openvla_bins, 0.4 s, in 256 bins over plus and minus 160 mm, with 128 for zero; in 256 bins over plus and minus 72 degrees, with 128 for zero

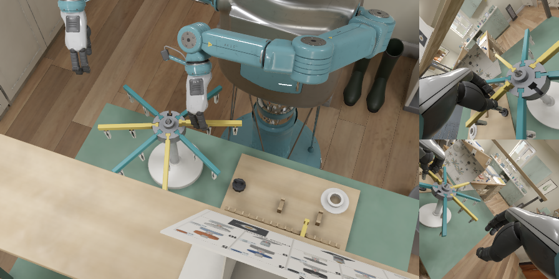R -318 -206 1367, 2 51 86, -4 86 -51, 44, tips 15 17 124, 22 76 125, 4 76 125. L -24 -49 1368, 14 56 82, 1 -83 56, 7, tips 14 -37 126, 22 -59 127, 3 -59 129. Base. Camera 1400, -2 -51 -86

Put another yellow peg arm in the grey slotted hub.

128 128 128 128 128 128 116 128 128 128 128 128 128 128 128 128 128 131 133 129 128 128 0 128 128 128 128 128 128 128 128 128 128 128 128
